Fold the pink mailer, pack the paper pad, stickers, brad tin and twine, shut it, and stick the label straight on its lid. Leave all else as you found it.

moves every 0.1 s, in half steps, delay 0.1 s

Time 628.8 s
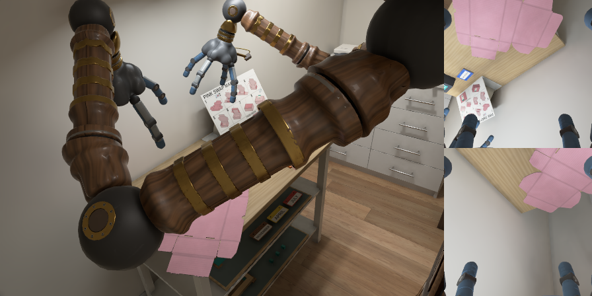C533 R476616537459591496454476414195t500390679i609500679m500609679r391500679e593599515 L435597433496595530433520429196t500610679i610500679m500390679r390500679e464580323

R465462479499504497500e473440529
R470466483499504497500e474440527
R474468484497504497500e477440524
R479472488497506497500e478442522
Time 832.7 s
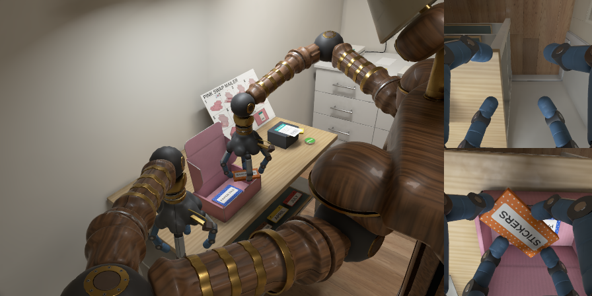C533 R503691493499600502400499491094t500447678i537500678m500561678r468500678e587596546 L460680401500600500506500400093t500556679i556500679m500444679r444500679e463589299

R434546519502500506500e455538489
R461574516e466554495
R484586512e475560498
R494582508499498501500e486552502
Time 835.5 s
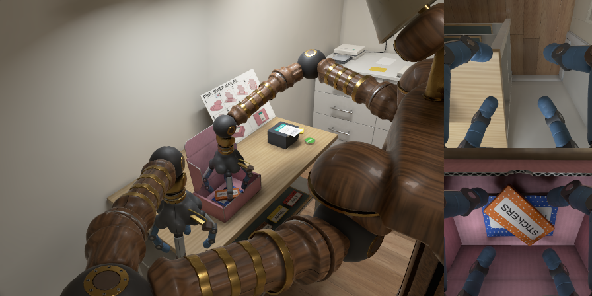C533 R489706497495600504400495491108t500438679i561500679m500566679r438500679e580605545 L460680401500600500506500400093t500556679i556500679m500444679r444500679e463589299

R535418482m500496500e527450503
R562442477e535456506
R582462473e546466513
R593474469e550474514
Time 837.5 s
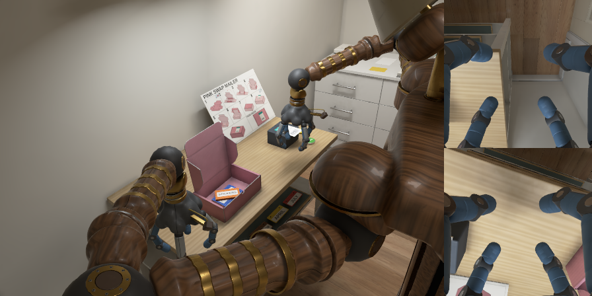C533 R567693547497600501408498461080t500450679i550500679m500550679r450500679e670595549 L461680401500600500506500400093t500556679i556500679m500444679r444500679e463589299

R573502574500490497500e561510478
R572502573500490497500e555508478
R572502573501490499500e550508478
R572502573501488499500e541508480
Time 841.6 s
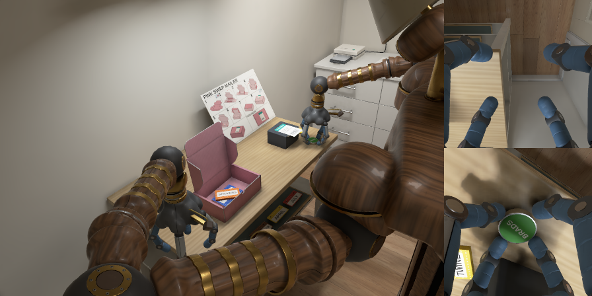C533 R595720588496600501418497443048t500465679i537500679m500533680r466500679e688617545 L461680401500600500506500400093t500556679i556500679m500444679r444500679e463589299

Rt500500499i495500500m500499499r501500499
Rt500502499i498500499m500495498r504500498
Rt500506497i495500497m500490496r508500496
Rt500509497i491501496m500487495r513500495
Rt500510496i488501495m499486494r514500494
hold
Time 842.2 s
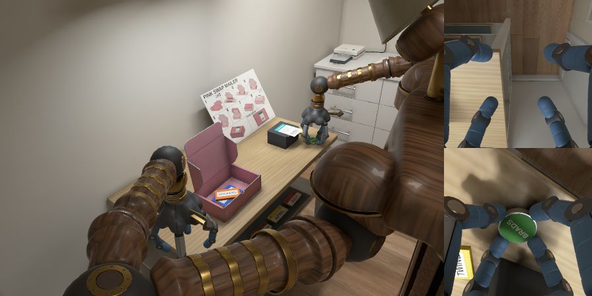C533 R595720588496600501418497443046t500466679i534500678m501532679r468500679e688617545 L461680401500600500506500400093t500556679i556500679m500444679r444500679e463589299

hold
R500472497
R500438497e507468493
R502410496e508450491
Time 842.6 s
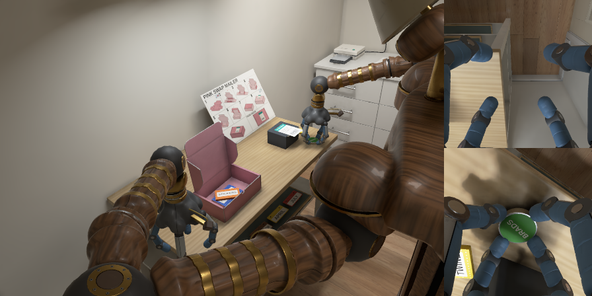C533 R595716588495600501418497443045t500467679i533500678m500532679r468500679e689614544 L461680402500600500506500400093t500556679i556500679m500444679r444500679e463589299

R500400494e501442492
R490402485e496444493
R475412472499504501500e489452496
R457444448499508499500e474464507
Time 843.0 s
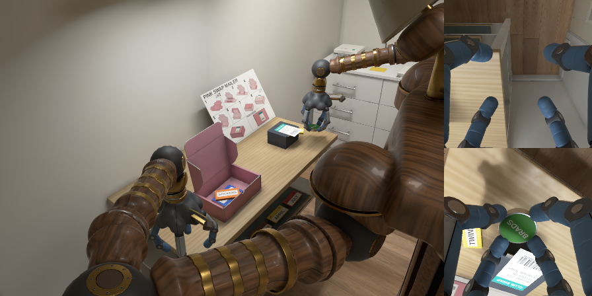C533 R593695586495600501418497443045t500467679i533500678m500532679r468500679e689602542 L461680401500600500506500400093t500556679i556500679m500444679r444500679e463589299

R441476430499510499500e465476515
R433494421499512499500e455486521
R433498418499512498500e450488522
R433498418497512500500e446490524
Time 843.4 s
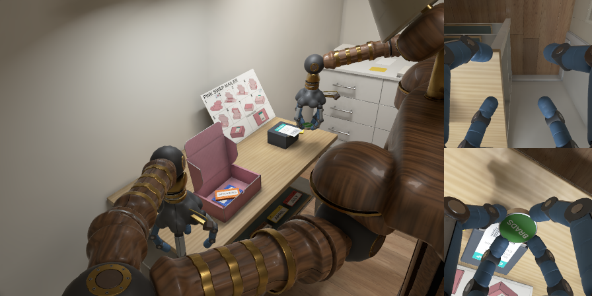C533 R580690571496600502413497450045t500467679i533500678m500532679r468500679e680597545 L461680401500600500506500400093t500556679i556500679m500444679r444500679e463589299

R433498418497512500500e439490525
R433498418500512500500e436492524
R434500419500512500500e430494524
R434498419497512500500e426494522
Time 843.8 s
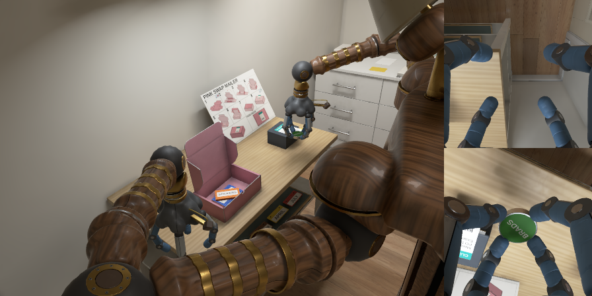C533 R565690553497600502409498459045t500467679i533500678m500532679r468500679e667594550 L461680401500600500506500400093t500556679i556500679m500444679r444500679e463589299

R434498419497512500500e419494520
R434498419499512499500e417498520
R434498419500512500500i489499496r513501495e410496516
R434500419499512501500e409496511
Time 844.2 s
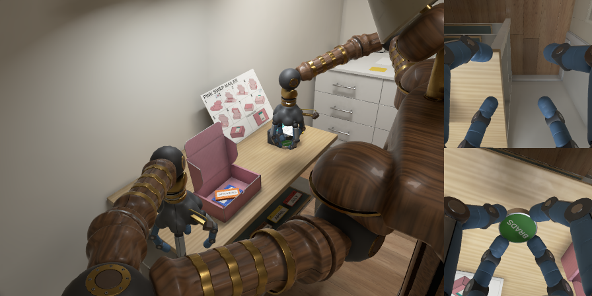C533 R550690536498600501405499468045t500467679i533500678m500532679r468500679e648592554 L461680401500600500506500400093t500556679i556500679m500444679r444500679e463589299

R434498419497512500500e403498508
R434498419497512500500e400502505
R434498419500512500500e398502499
R434498419500512500500e397504495
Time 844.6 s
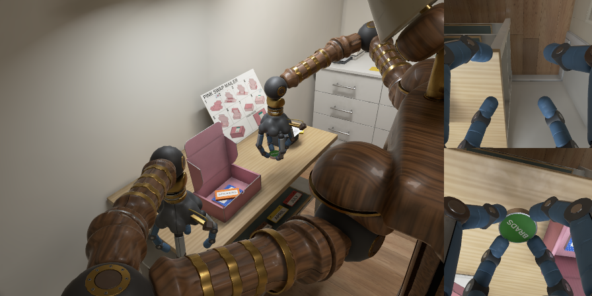C533 R535690518499600501403499477045t500467679i533500678m500532679r468500679e627591554 L461680401500600500506500400093t500556679i556500679m500444679r444500679e463589299

R434498419497512500500e397504489
R434498422497510500500e399506485
R431500428499510501500e399508480
R422500438500510503500e401510475
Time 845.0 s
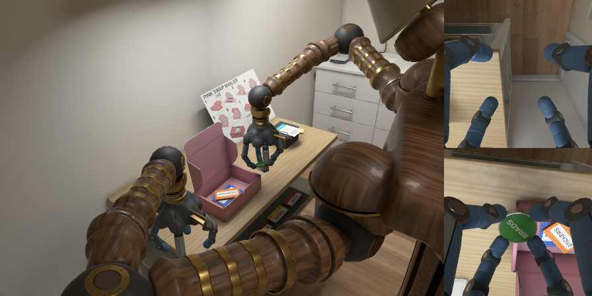C533 R520690501500600500401500485045t500467679i533500678m500532679r468500679e604591551 L461680401500600500506500400093t500556679i556500679m500444679r444500679e463589299

R413502456501508504500e407514473
R408504483504506507500e417518472
R407510507505502509500e431522476
R422534518e447536485
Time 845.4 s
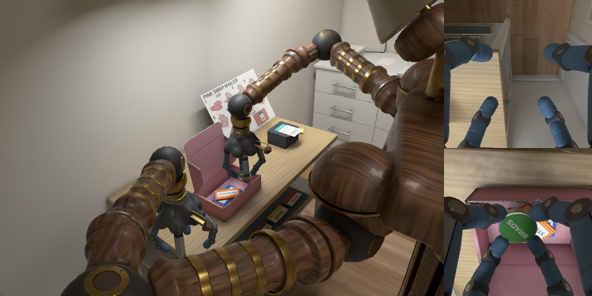C533 R500691494498600502400498491045t500467679i533500678m500532679r468500679e586594545 L460680401500600500506500400093t500556679i556500679m500444679r444500679e463589299

R445562519501500504500e454550490
R469578517e466554495
R488578511500500500500e479554500
R498562507e489544502
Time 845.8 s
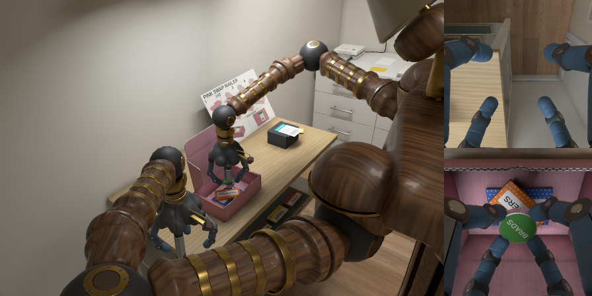C533 R489705497497600503400497491045t500467679i533500678m500532679r468500679e578605544 L460680401500600500506500400093t500556679i556500679m500444679r444500679e463589299

R500540506499500501500e493530501
R503520503
R503504500500498500500
hold
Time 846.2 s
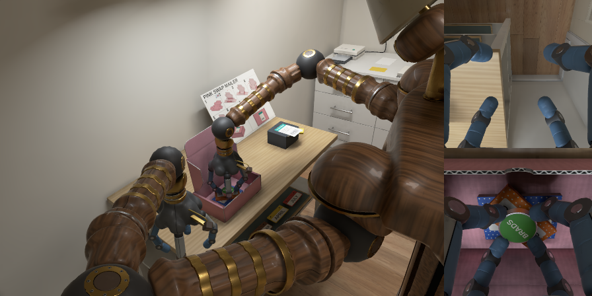C533 R488713498497600502400497491045t500467679i533500678m500532679r468500679e577609544 L461680401500600500506500400093t500556679i556500679m500444679r444500679e463589299

R503498500500500500500
hold
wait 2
R503496500
hold
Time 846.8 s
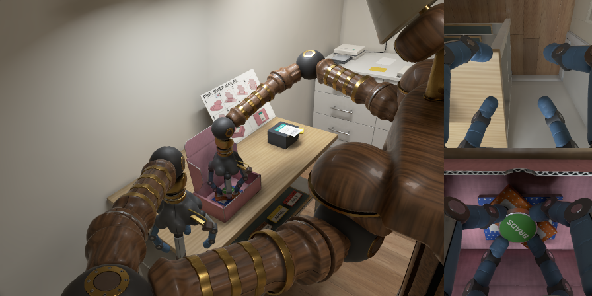C533 R488713498498600502400498491045t500467679i533500678m500532679r468500679e577609544 L461680401500600500506500400093t500556679i556500679m500444679r444500679e463589299

hold
hold
Rt500505499i494500498m500493498r507500498
Rt500499500i499500500m500499500r501500500
Ri501500500m500501500r499500500
